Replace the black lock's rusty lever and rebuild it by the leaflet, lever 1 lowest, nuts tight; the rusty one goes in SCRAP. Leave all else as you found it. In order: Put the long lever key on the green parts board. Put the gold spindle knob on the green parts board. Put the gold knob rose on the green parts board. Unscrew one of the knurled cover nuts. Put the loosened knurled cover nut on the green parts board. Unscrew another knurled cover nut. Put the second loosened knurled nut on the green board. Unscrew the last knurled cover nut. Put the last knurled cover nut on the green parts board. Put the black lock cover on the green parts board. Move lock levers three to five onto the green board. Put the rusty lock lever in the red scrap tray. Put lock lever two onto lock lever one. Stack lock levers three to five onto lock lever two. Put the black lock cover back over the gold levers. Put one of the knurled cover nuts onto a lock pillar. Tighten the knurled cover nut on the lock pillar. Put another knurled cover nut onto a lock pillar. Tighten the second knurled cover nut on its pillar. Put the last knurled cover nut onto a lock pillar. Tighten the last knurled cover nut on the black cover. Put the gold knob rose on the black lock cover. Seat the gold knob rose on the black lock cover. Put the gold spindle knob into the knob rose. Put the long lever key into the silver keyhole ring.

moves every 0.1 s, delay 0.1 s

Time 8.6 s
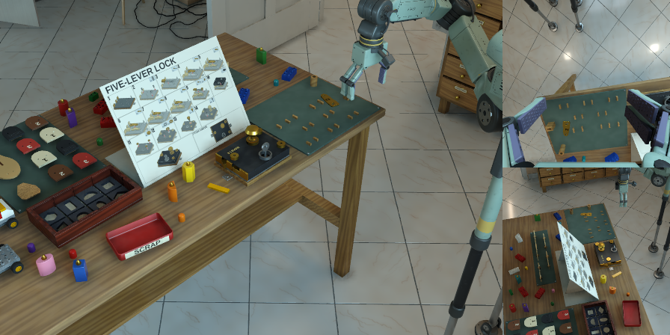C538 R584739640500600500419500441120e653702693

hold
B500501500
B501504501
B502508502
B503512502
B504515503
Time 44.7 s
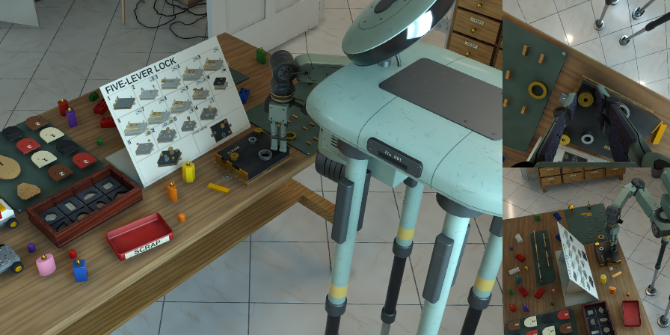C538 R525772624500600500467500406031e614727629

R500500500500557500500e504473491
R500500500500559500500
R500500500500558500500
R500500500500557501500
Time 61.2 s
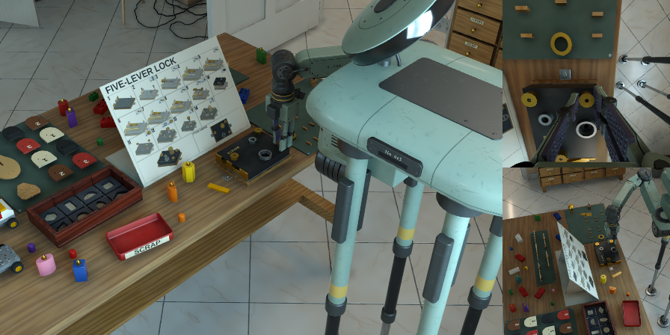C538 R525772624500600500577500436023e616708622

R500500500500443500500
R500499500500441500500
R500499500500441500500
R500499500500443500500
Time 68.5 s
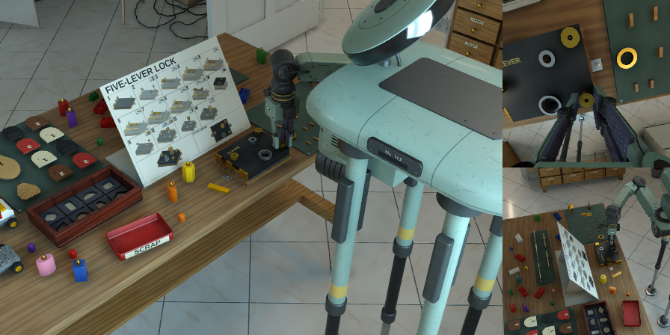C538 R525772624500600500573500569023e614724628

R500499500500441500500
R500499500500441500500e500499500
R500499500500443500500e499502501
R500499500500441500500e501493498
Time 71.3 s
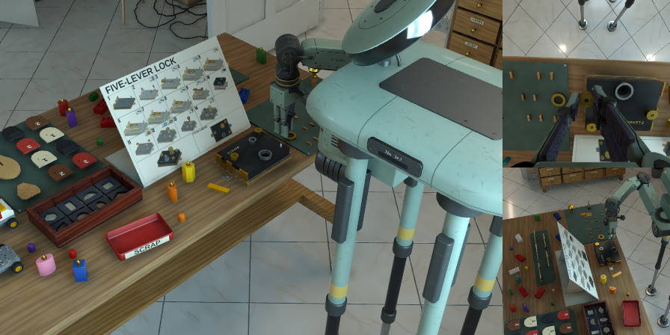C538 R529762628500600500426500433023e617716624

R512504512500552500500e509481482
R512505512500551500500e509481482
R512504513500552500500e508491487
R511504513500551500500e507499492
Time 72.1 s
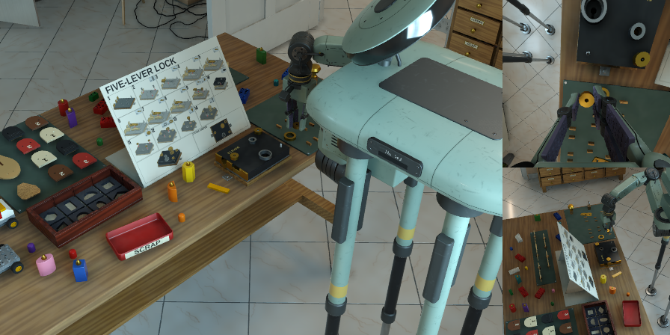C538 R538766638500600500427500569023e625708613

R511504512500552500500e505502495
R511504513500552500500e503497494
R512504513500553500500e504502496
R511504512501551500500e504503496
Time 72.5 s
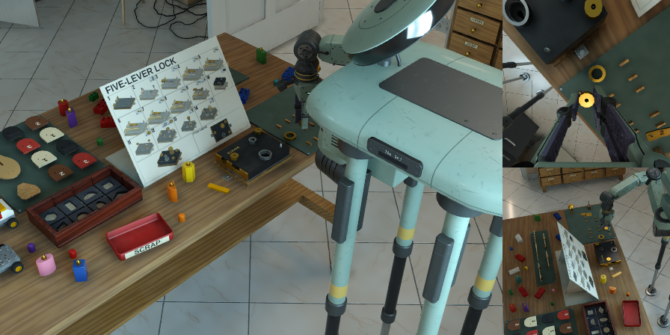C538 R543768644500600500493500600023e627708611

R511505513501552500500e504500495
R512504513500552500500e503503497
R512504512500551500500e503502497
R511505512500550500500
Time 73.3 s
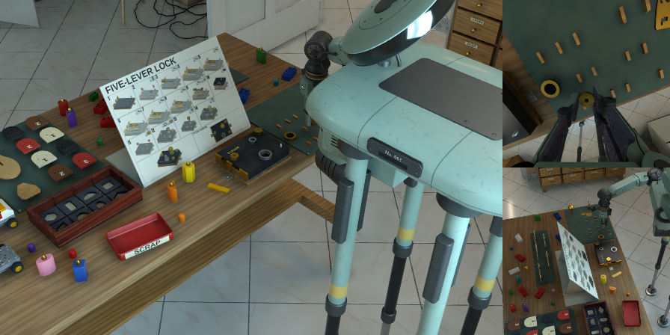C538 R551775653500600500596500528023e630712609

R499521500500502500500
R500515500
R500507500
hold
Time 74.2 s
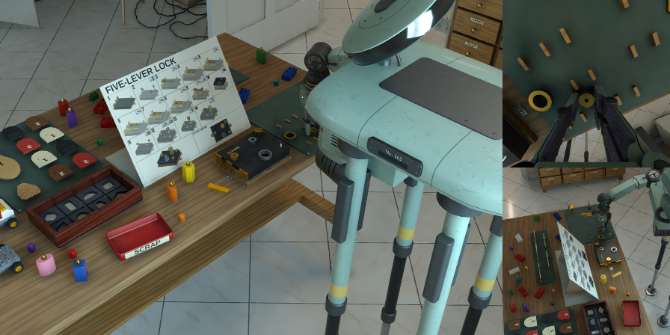C538 R551782654500600500596500526027e630715610

hold
hold
R500496500
R500488500
R498479499500501500500
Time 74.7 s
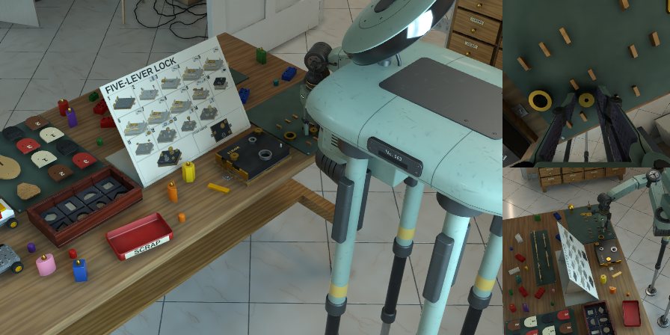C538 R551781653500600500596500526035e630715610

R496472497500502500500
R489472492500505500500
R480479485500509500500e490487505
R468488477500514500500e486498516
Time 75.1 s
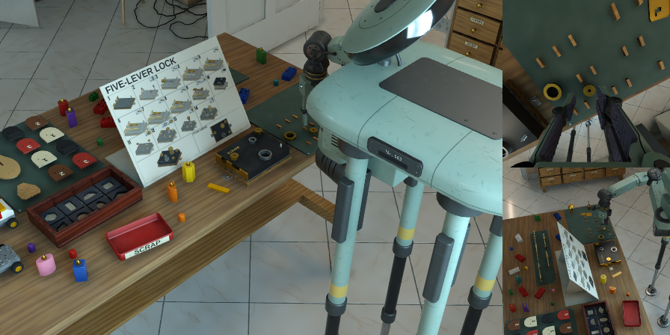C538 R549771652500600500597500523035e629709609

R458492470499520500500e478497523
R451493466499523500500e471499530
R447494463500525500500e465500534
R447494462500525500500e460499534
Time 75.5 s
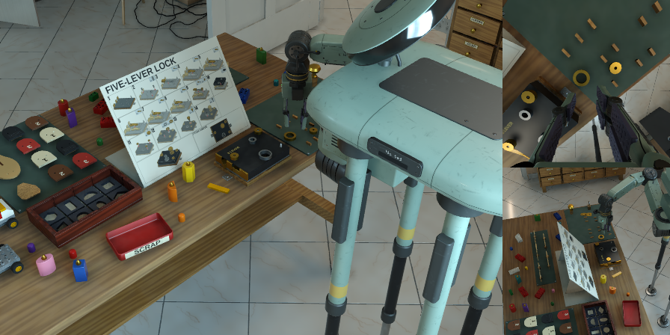C538 R533767640500600500600500497035e620707617

R446493461500525501500e454500535
R447493462500525501500e449500533
R448493463499525501500e445500530
R454494467499522500500e447491520
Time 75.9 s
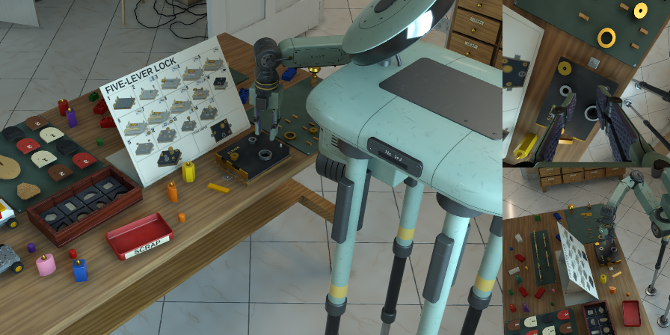C538 R511764624500600501593500463035e601707631

R461495473500518500500e455487512
R470500479500515501500e464498511
R479506486499511501500e475508510
R487515492499506501500e485510508
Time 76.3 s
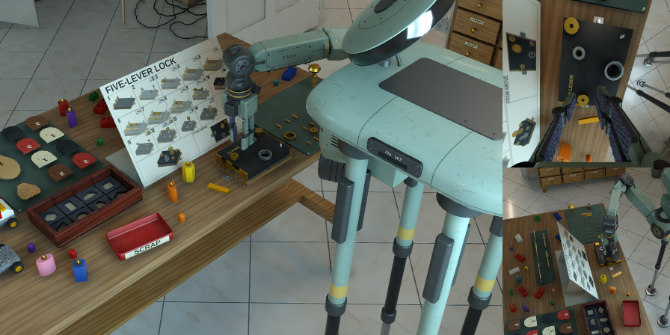C538 R495762611501600501579500439035e581703637

R494522496e493510505
R499523498e498509504
R500519500e500508503
R500511500e500505502
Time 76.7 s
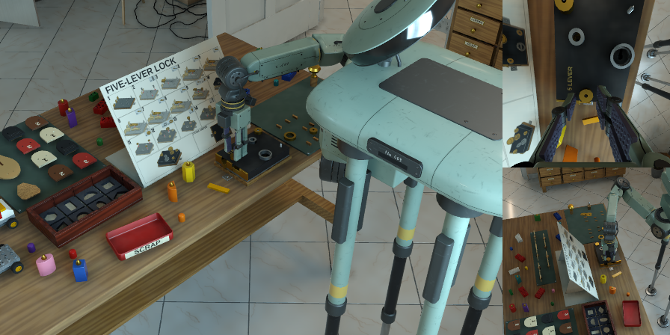C538 R492770609500600500576500435035e576708640

R500505500500501500500
hold
hold
hold
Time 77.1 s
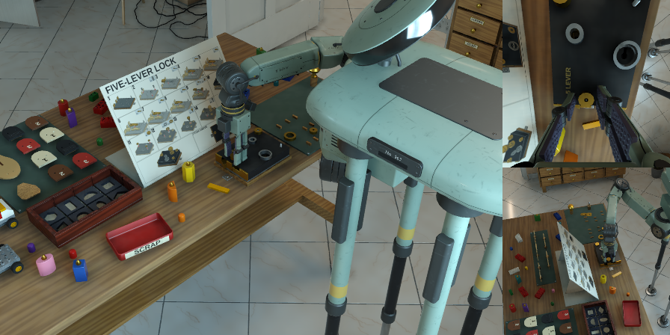C538 R492773609500600500575500434035e576709640

R501500500500500500479
hold
R500500500
hold
hold
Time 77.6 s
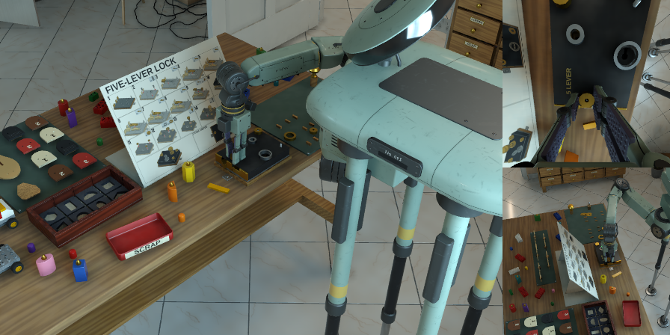C538 R492773609500600500575500434024e576709640

hold
hold
hold
R501500499500488500500
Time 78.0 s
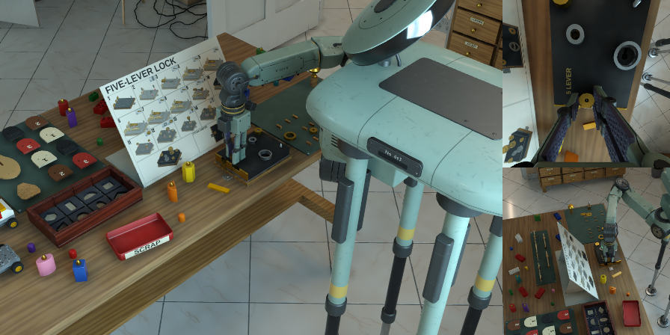C538 R492773609500600500575500434023e576709640

R501500499500467500500
R500500499500451500500
R500500499500446500500
R501500500500445500500e496522506
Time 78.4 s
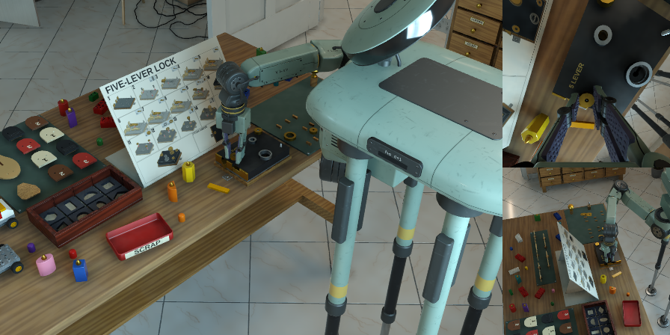C538 R492773609500600500597500477023e576713642

R501500500500446500500
R501500500500447500500
R500500500500446500500e496521505
R500500500500446500500
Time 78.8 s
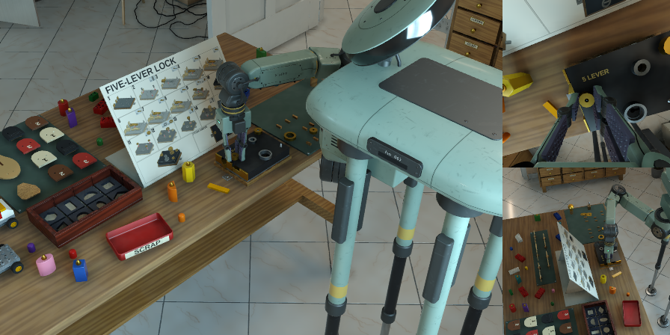C538 R492773609500600500585500552023e574721644

R500500500500446500500e498501500
R500500500500447500500
R500500501500446500500
R500500501500446500500e500497499
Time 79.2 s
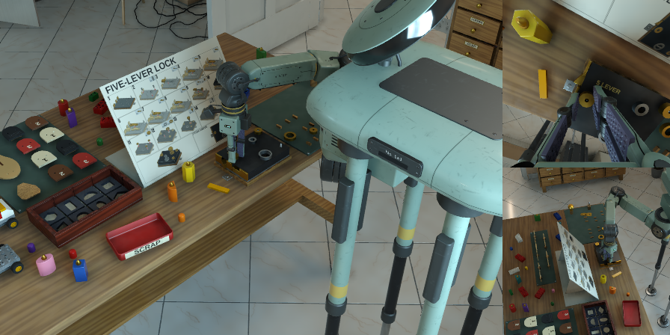C538 R492773609500600500525500597023e574724645

R500500501500446500500
R500500501500446500500e499502500
R499500500500445500500e500498500
R499500500500447500500
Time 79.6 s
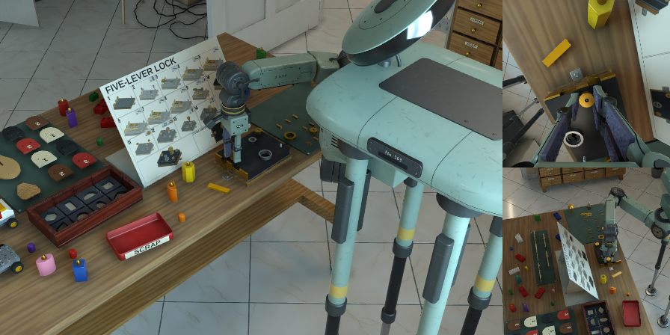C538 R492773609500600500442500581023e573725645

R499500500500446500500e500498500
R499500500500445500500e501494499
R499500500500446500500
R499500500500446500500e499503501
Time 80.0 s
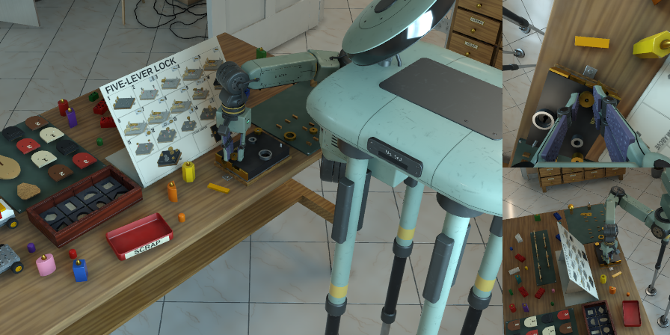C538 R492773609500600500402500517023e574725645

R499500500500446500500e500498500
R499500500500446500500
R499500500500445500500e500496499
R499500499500445500500e501494499
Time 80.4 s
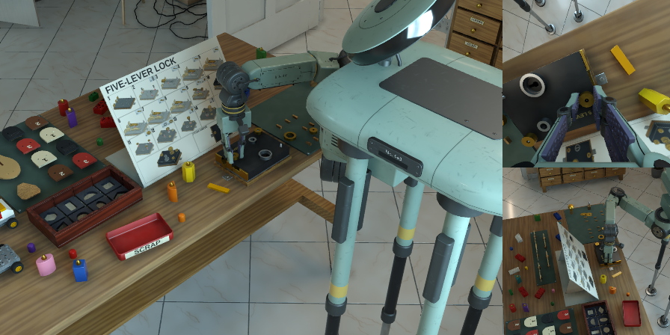C538 R492773609500600500413500451023e573725645

R499500499500447500500
R499500499500446500500e499500500
R499500499500445500500e500498500
R500500499500457500500
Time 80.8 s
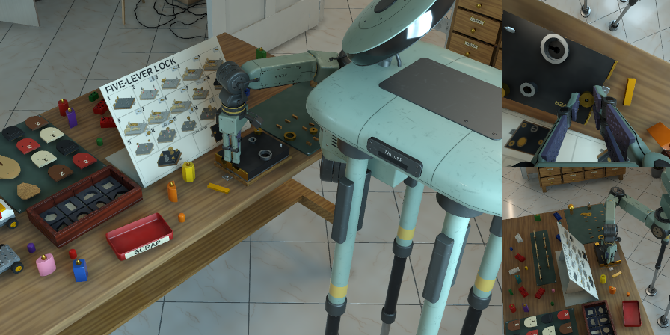C538 R492773609500600500470500404023e574725645

R500500499500477500500
hold
hold
R500500499500501500510
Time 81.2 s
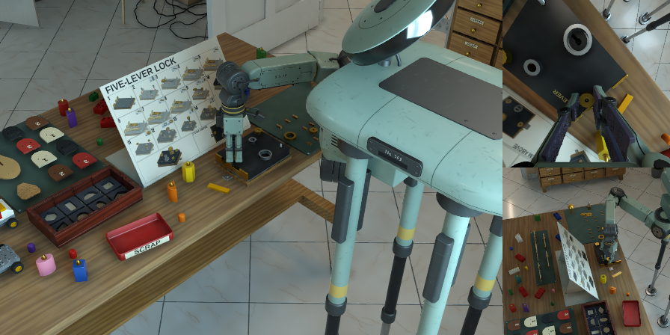C538 R492773609500600500500500400023e573726645

R500500499500506500508
R500500499500525500500
R500500500500545500500
R500500500500556500500
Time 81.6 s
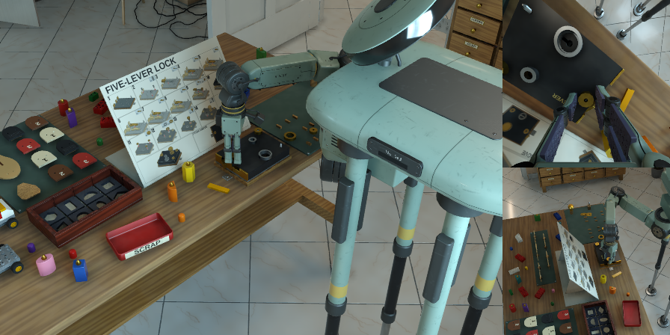C538 R492773609500600500478500403031e574724645

R500499500500558500500
R500499500500558500500e504475493
R500500500500559500500
R500500500500559500500
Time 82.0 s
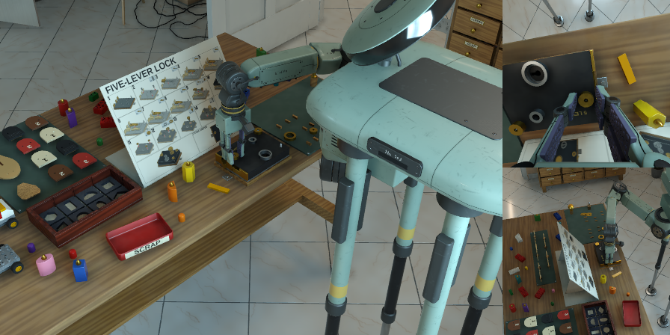C538 R492773609500600500413501451031e575716643

R500500500500558501500e504483494
R500500500500559501500e503495498
R500500500500558501500e502500500
R500500500499557500500e500504501
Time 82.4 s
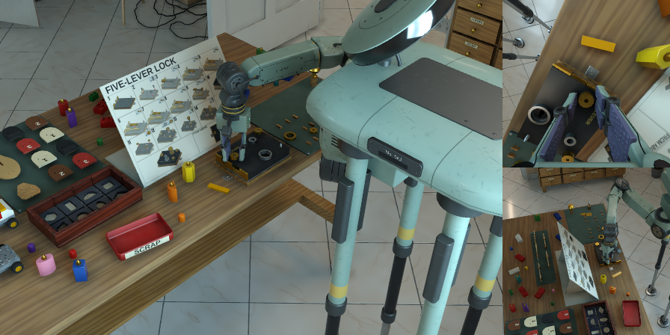C538 R492773609500600500405500531031e576709641

R500500500499558500500
R500500500500557500500e500501500
R500499500500558500500e500499500
R500500500500559500500e499505502
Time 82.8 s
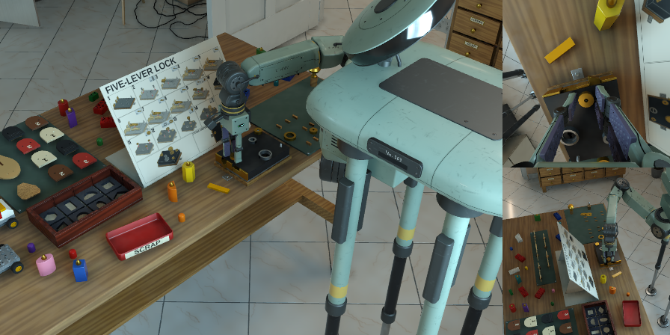C538 R492773609500600500459500591031e576708640

R500500500500558500500e499498499
R500501500500558500500e500506502
R500500500500557500500e499498499
R500500500500559500500e500499500
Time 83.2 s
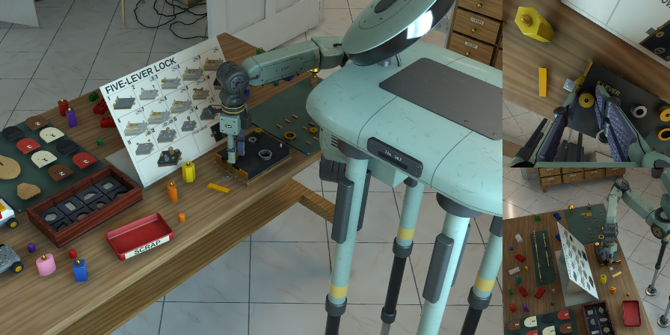C538 R492773609500600500540500592031e576709641

R500499500500559500500e500497499
R500500500500559500500e500503501
R500500500500559500500e500500500
R500500500500557500500e500503501
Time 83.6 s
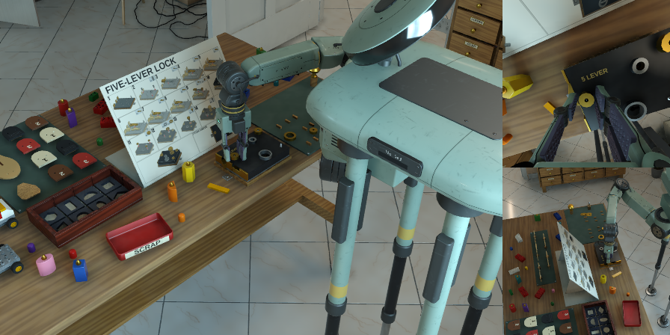C538 R492773609500600500595500532031e576709641

R500500500500558500500e500500500
R500501500500558500500
R500500500500555500500e500481492
R501499500500535500500
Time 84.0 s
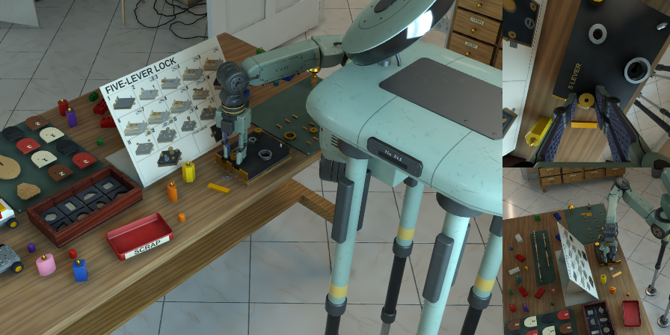C538 R492773609500600500588500452031e577708640

R500500500
R500500500500502500500
hold
R500500500500500500483
R500500500500499500500
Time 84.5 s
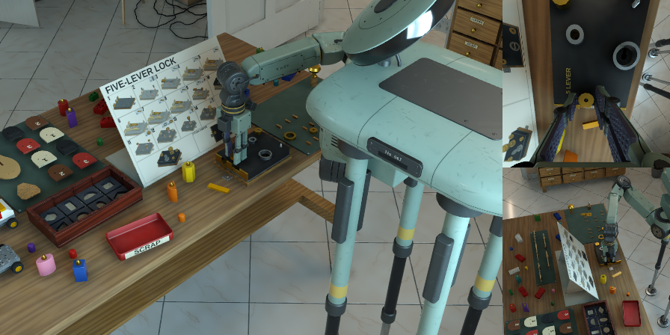C538 R492772609500600500575500434031e577704638

R500500500500494500500
R500500500500475500500
R500500499500455500500
R500500500500444500500e497524509
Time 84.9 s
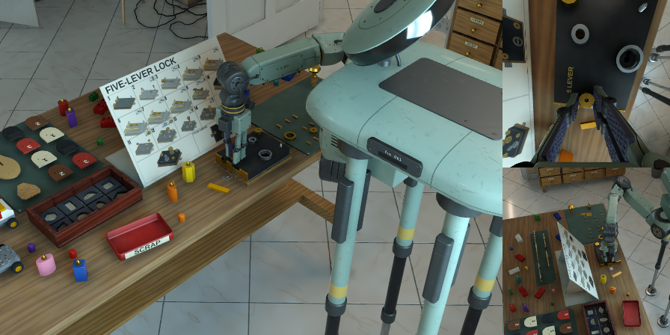C538 R492772609500600500584500446023e577706639

R500500500500442500500
R500500500500442500500
R500500500500441500500e496524507
R500500500500441500500
